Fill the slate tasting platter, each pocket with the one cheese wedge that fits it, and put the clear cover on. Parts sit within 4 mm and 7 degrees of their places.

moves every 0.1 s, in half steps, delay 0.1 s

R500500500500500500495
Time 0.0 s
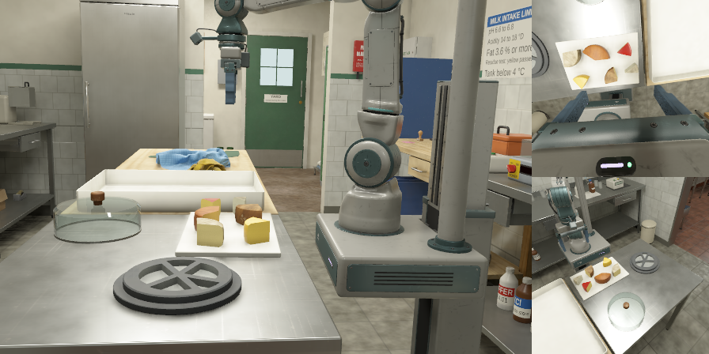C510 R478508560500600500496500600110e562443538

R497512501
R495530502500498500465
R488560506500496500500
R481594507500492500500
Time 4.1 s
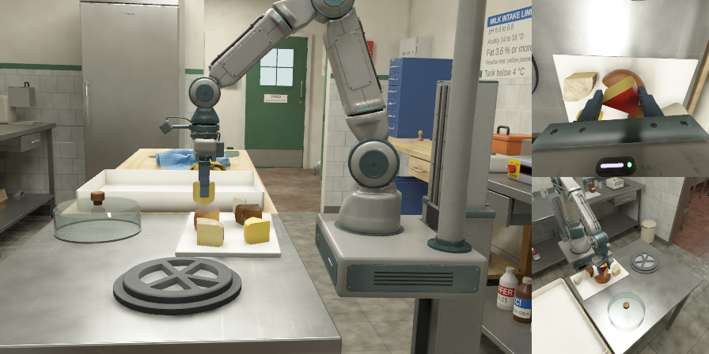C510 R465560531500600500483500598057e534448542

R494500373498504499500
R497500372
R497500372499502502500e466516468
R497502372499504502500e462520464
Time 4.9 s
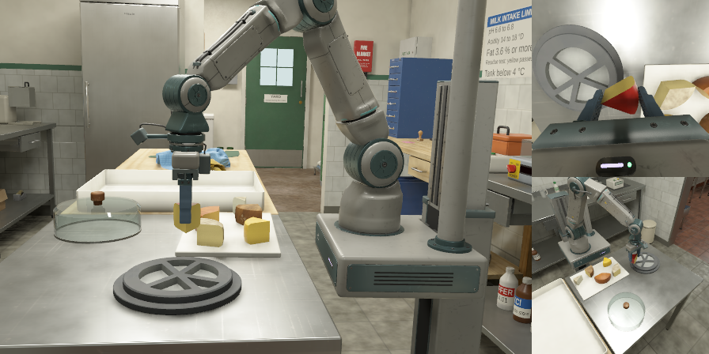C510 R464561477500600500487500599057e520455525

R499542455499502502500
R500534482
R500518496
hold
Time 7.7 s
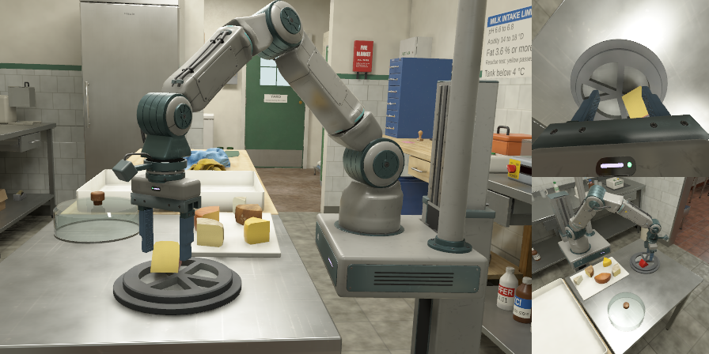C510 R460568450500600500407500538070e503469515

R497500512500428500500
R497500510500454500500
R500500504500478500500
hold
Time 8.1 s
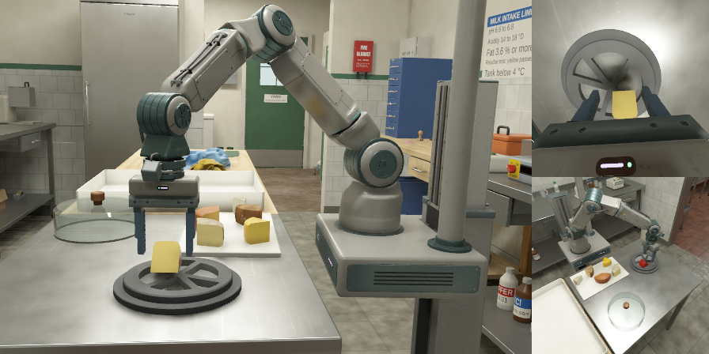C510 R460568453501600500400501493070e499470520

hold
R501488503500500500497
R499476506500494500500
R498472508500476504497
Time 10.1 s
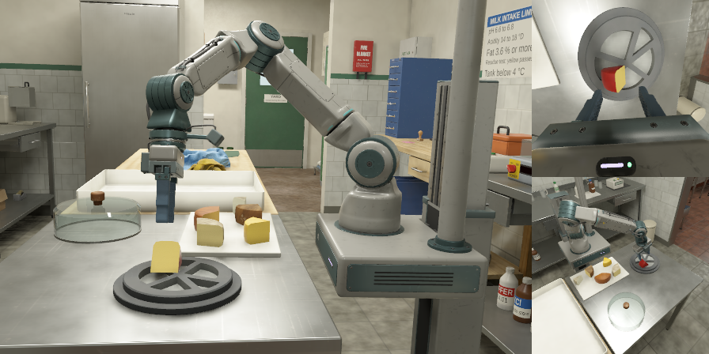C510 R457558465501597475504475403060e495474554

R502532501
R499554502
R500566500500502500500
R502560501
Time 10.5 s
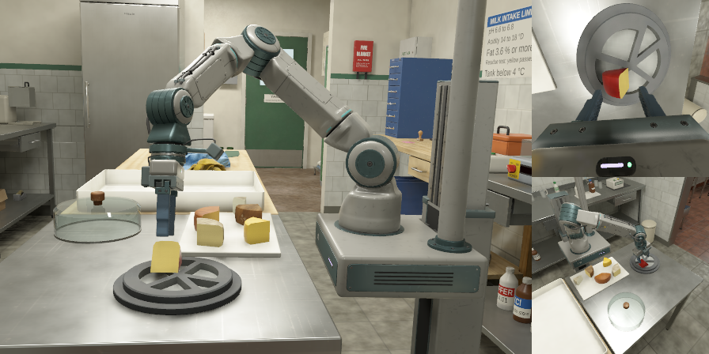C510 R457567465501597474504474404060e492476554

R502544501
R500528500
R500518500
R500510500
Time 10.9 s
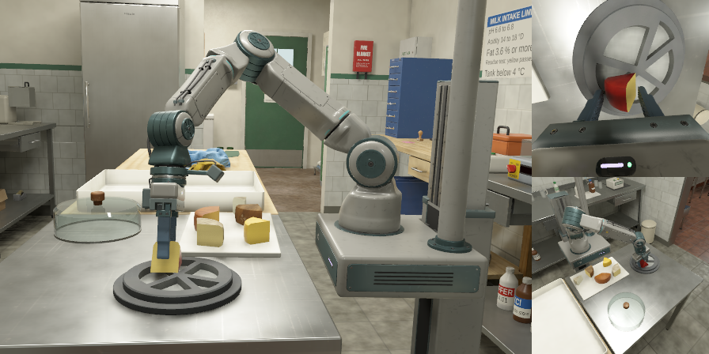C510 R457575465501597474503474403057e489480553

hold
hold
R500500500500500500497
hold
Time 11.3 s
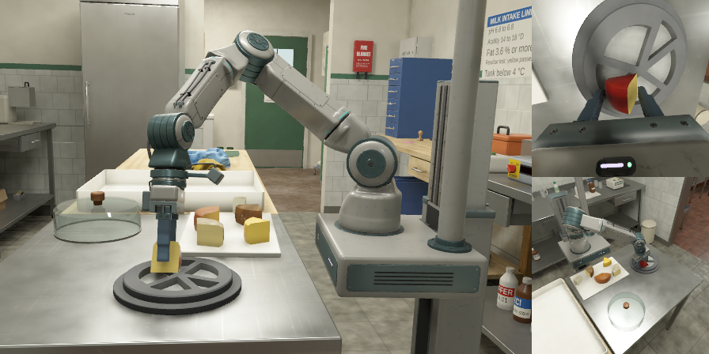C510 R457576465501597474503474403057e489480552

R500500500500500500497
hold
R500500500500500500497
hold
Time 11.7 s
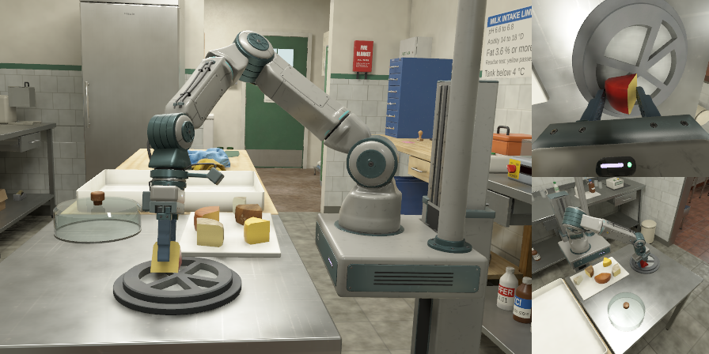C510 R457576465501597474503474403048e489480552

R500500500500500500497
hold
R500500500500500500497
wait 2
R500480500
R497460501500502500500
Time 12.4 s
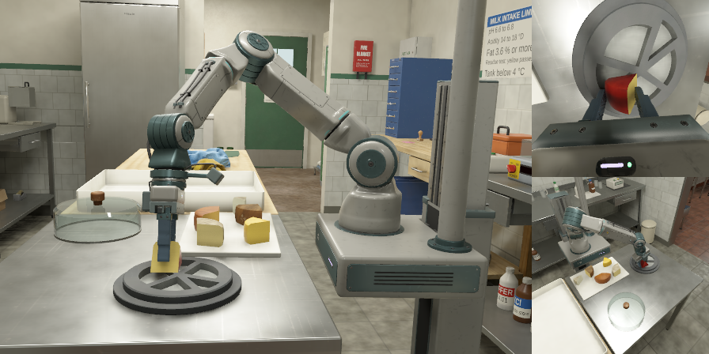C510 R457576465501597474503474403047e489480552

R486444507500512509500
R470440512502522519500
R452450517505532527500
R439468522509540533500
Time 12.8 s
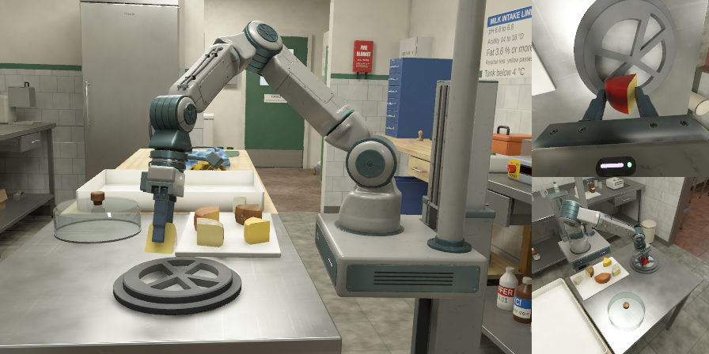C510 R454566467493597475497475403047e495473552

R434484526512544535500
R439490526514544536500e538466430
R441496527517544535500e524484427
R441496530519544534500e509498425
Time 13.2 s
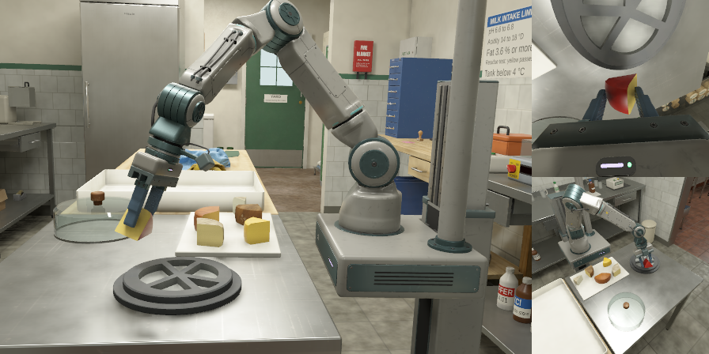C510 R441561471464593489473479406047e505463540

R444494529525546532500
R446494530526546530500
R448496530529544527500
R450496531532544526500
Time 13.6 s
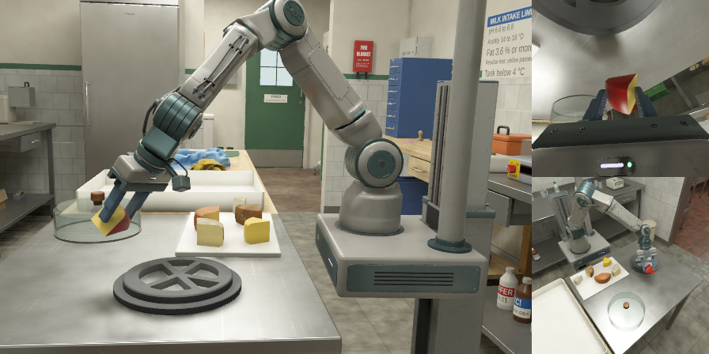C510 R429560477445581518448484416047e505464525

R452496530534546523500
R454498531535546519500
R454506531536544517500
R455514529537544515500
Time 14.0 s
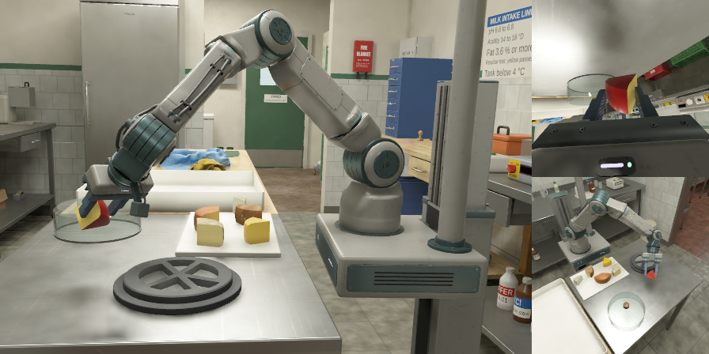C510 R419559484445564554425491434047e497476511

R460528528537544511500
R468542525536542508500
R481554517529532505500
R489558510519518502500
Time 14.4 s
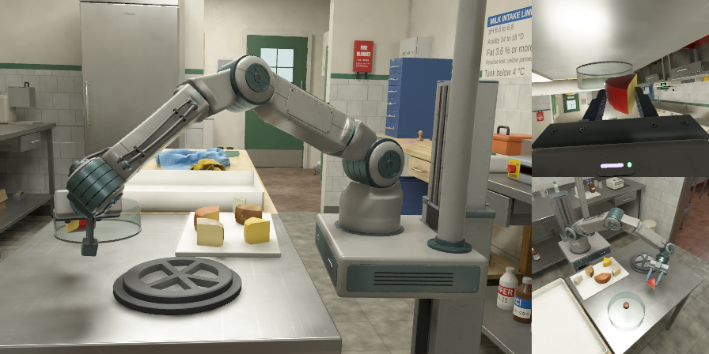C510 R410565490463542583408498460047e488501496

R496548505508508502500
R498534504
R500522500
R500514500
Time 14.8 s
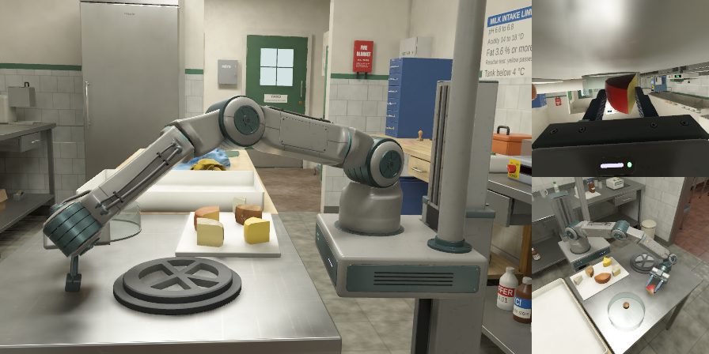C510 R409575491471534589405501469047e485516491

R500508500
hold
hold
R500502500
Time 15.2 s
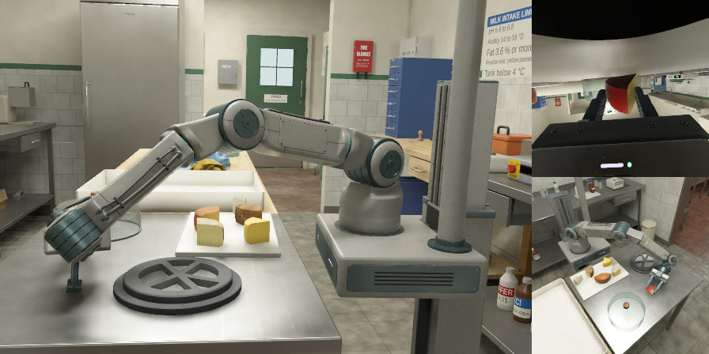C510 R409577491470534589405500469047e484517491

R500502500500500500516
hold
R500502500
hold
R501498498
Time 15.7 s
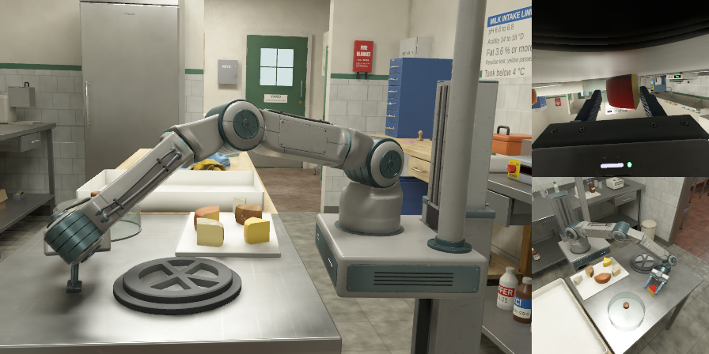C510 R409578491470534589405500469063e484518491

R505492485
R510484469e504504491
R514472456
R515462454498500499500
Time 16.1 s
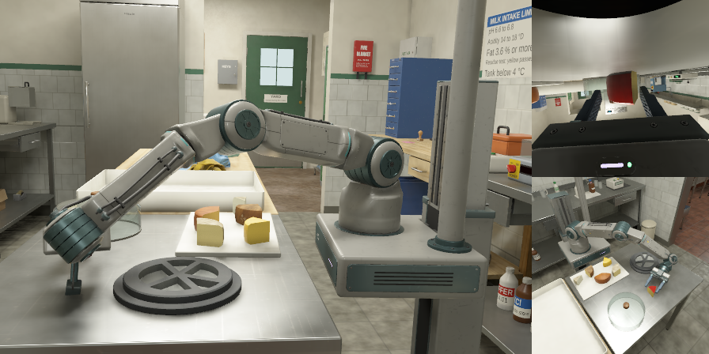C510 R410576488470534589405500468063e485518489

R512454466487500496500
R506448483471500491500
R502444496461500488500
R502448496458500486500
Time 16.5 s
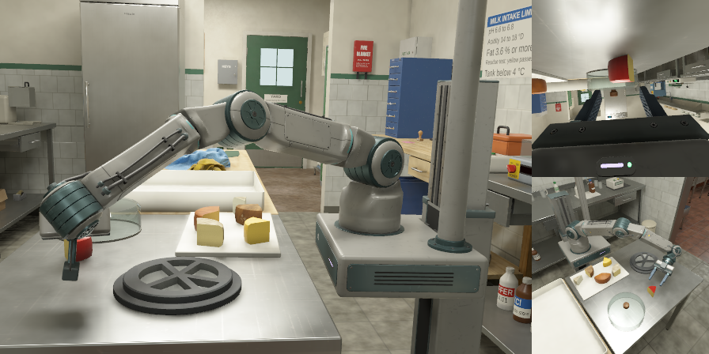C510 R412567480472544585405500468063e487511489

R503458495468500489500
R501470498479500492500
R501486498
R500494500
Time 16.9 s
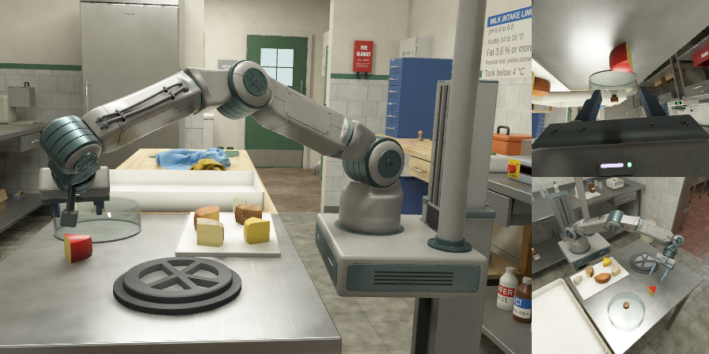C510 R413558480476565572405500468063e487499497

hold
hold
hold
hold
R497508505490510497500
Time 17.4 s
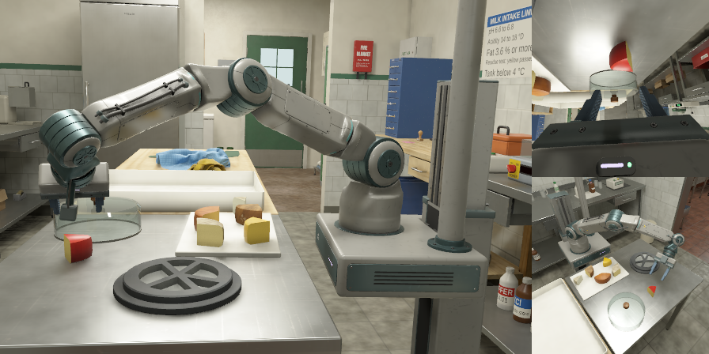C510 R412557480476565572405500468063e488499498

R496518513478522494503
R494530522461540493500
R492538521444554493500
R491540520434562499500
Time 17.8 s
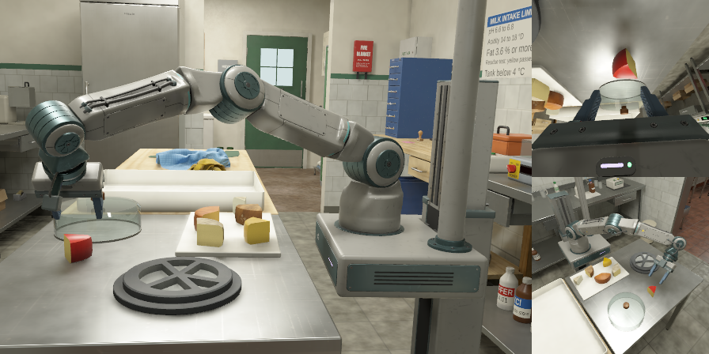C510 R412562482493580560401500489066e484502501

R487536518430566507504
R485532517434564513500e483464618
R481528516443556517500e495460617
R485522513459540516500e502466588
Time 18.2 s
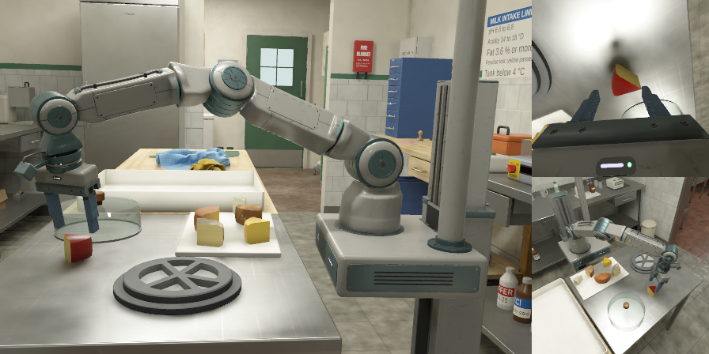C510 R408569486506599516406500535070e478500521

R491514509475526510500
R496508503488512506500
hold
R500500500
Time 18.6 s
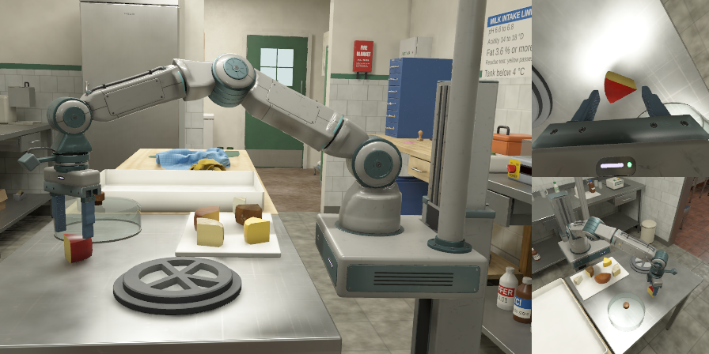C510 R407572488500600500413500550070e479495534

hold
R500502500
R498516499
R497530496500500500497
R497536496
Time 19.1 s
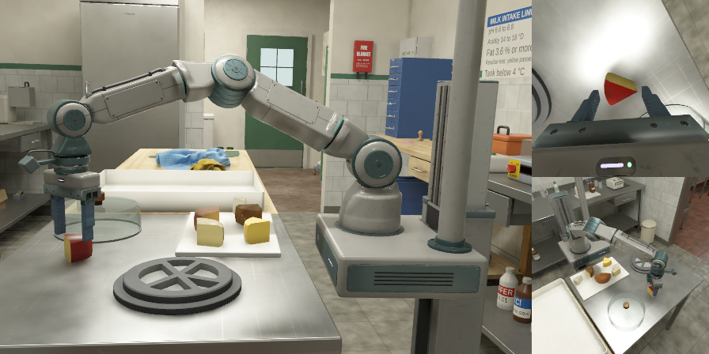C510 R406574487500600500413500549069e479495534

R499530497500498500497
R500516500
R502506501500500500497
hold
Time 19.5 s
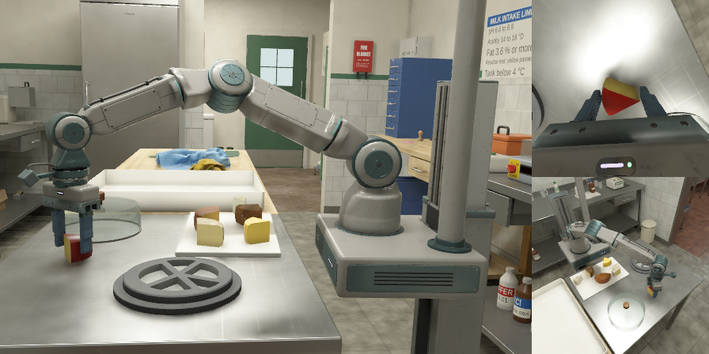C510 R406579487500600500413500549061e477498533

R500500500500500500497
hold
R500500500500500500497
R500498500
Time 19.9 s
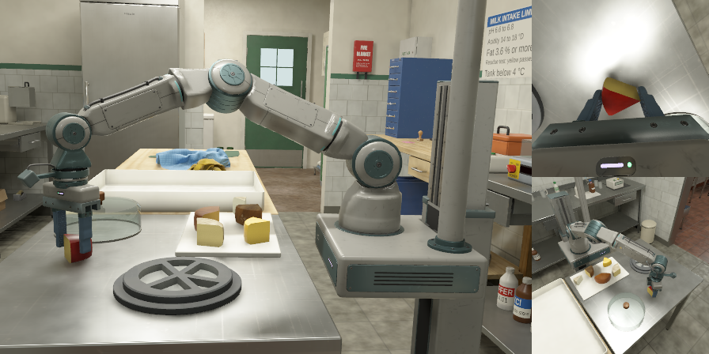C510 R406579487500600500413500549058e477498533

R502482501500494500500
R508460497500480500500
R535444488500452500500
R565440476500424500500
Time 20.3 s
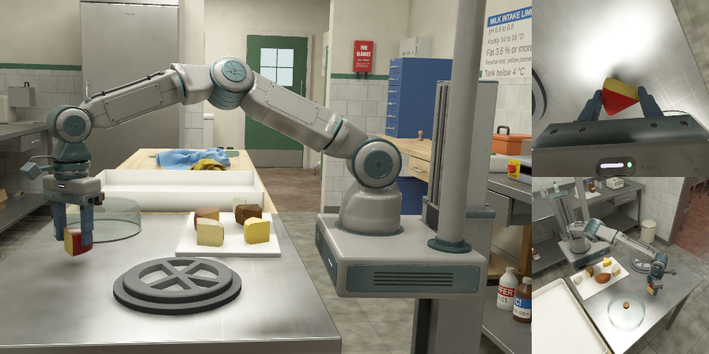C510 R408574487500600500408500540057e478496534

R586454468500404500500
R594474465500394500500e529452532
R597490464500390500500e522468533
R594496465500388500500
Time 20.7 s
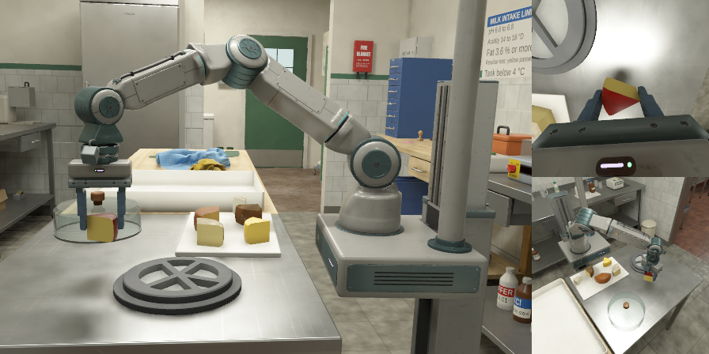C510 R426566480500600500405500470057e485484539

R594498465501388498500
R595500463501390498500
R600502463499394497500
R601500464499400497500e505494513
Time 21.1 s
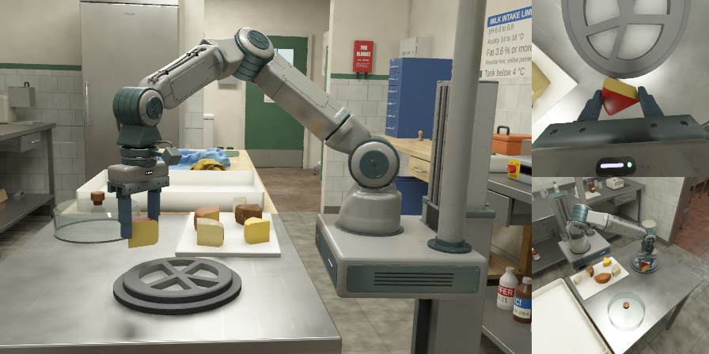C510 R446566473500600500457500410057e489480543

R588502469500420500500e500498509
R568508475500444500500
R538514485500470500500
R514518493
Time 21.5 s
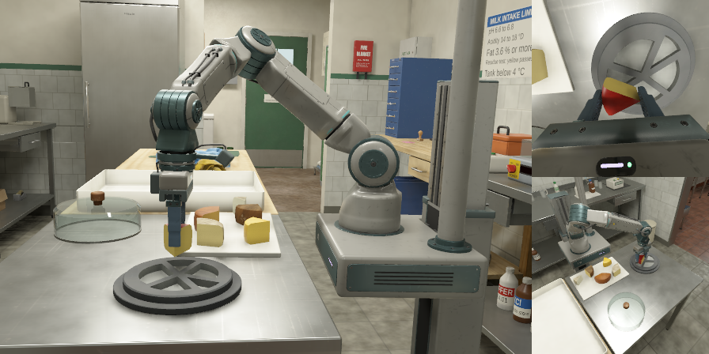C510 R463567467500600500508500400057e489478545

R503512499499498497500
hold
hold
hold
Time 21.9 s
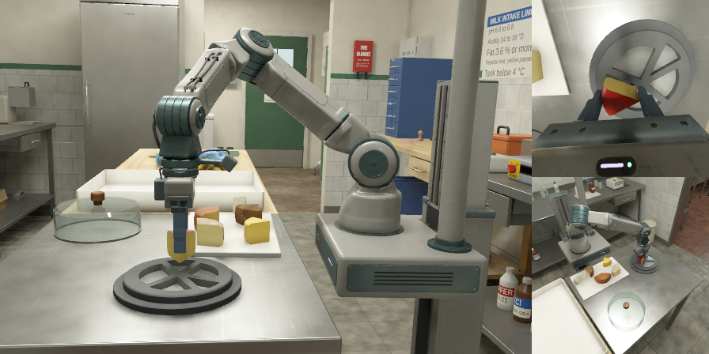C510 R464570466501600500510500401057e489480545

R499510502
R498520504500502500500
R498524504
R499520502
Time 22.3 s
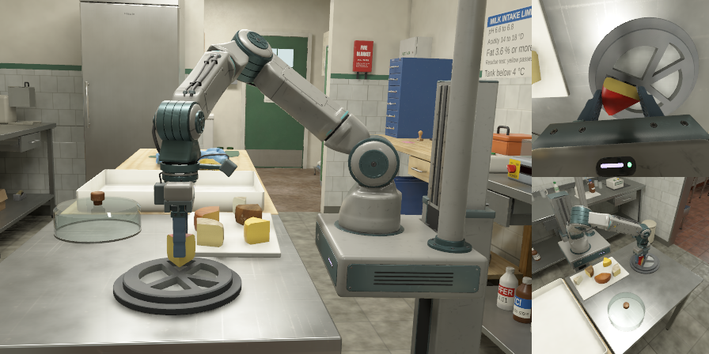C510 R463572467501600500510500400057e488480545

R500518500
R500516500
R500510500
hold
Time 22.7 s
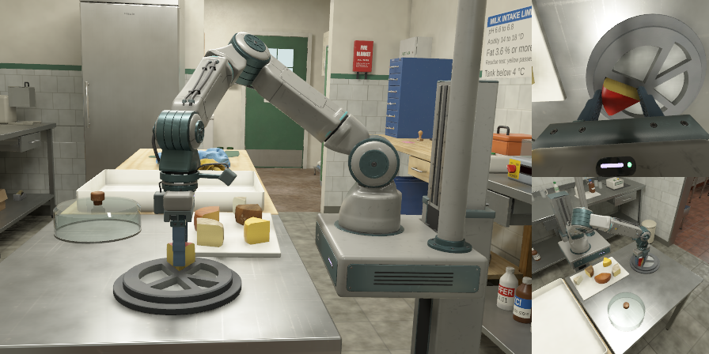C510 R463576467501600500509500400057e487482544

hold
R500500500499500502506
hold
hold
hold
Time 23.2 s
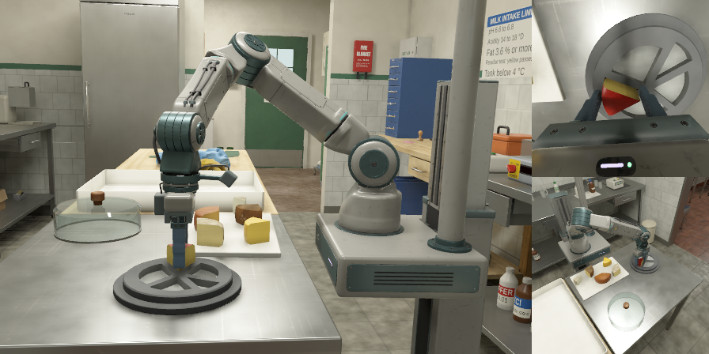C510 R463576467500600500509500400063e487482544

R500496500
R500480500
R500460500
R501438503500502500500
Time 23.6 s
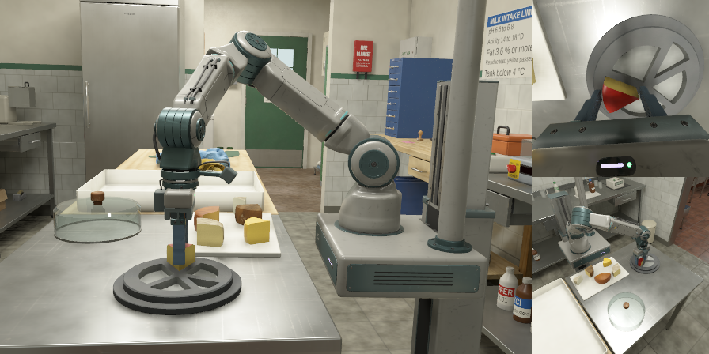C510 R463574467500600500509500400063e487481544

R502426510500506500504
R507442537500522500500
R515466567501540498500e546460548
R521484596501560498503e562452561
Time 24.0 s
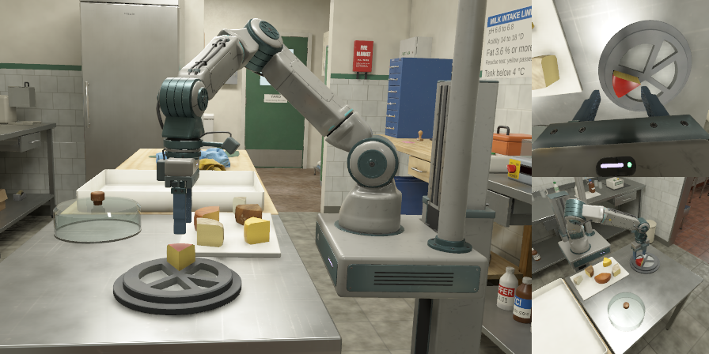C510 R464561472500600500498500400067e494474548

R524492616500576500500e582440561
R527496624500590500500
R527498624500598500500
R525500619501600498500
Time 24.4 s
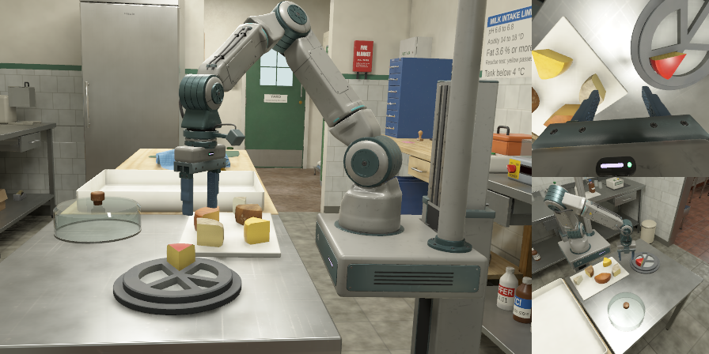C510 R469560496500600500443499418070e510462560

R525500614501600498500
R524500613501600498500
R524498611501600498500
R524498611501602498500
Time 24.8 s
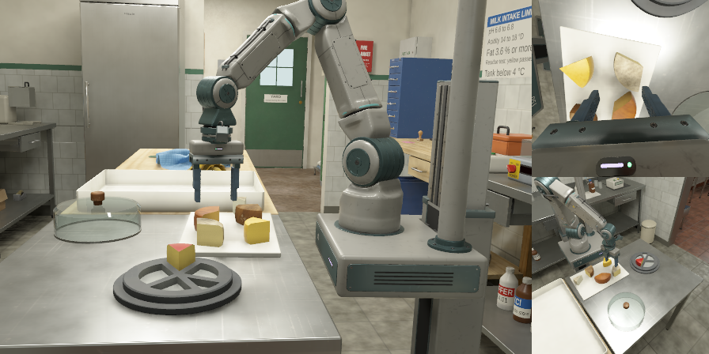C510 R475560520500600500402500478070e531451561

R524500613502602501500
R524500616502600501500
R525500619501598498500
R526504621501594498500
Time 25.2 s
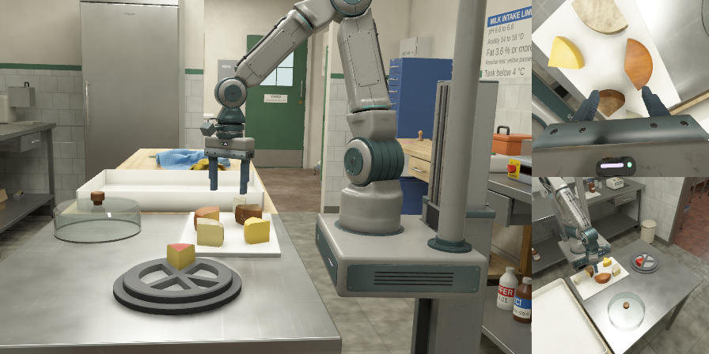C510 R480560544500600500414500550070e546446554

R527512619501588498500
R524524602501574498500e501506536
R518536582500556500500e492512549
R510538549502536501500e486512544
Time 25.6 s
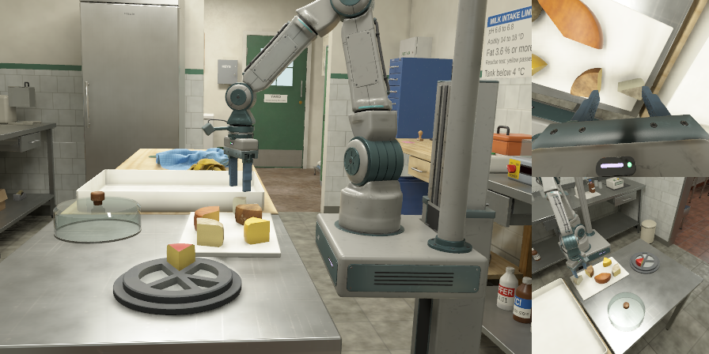C510 R485563567501600499458501591070e549446556

R506532520503522499500e484510530
R501518503
R500506500500502500500
hold
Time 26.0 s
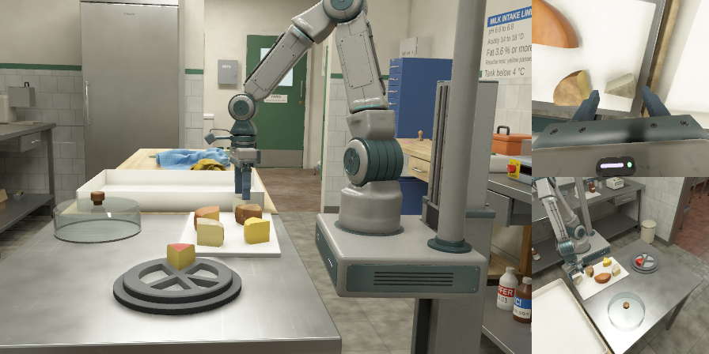C510 R485569572501600500471500596070e546448563

hold
R498516499
R496534498499498502497
R498538499
